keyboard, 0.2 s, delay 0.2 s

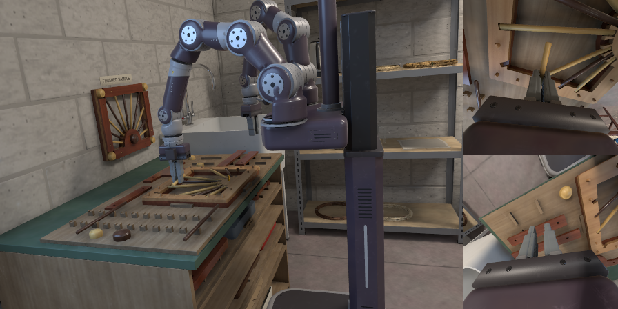R 68 279 1598, 1 100 -1, -56 -1 -83, 17. L -219 351 1230, -1 100 -1, 98 1 -21, 8. Base. Camera 435, -2 22 97, 99 10 0

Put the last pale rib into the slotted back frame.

L> d39 w36 q1 x8
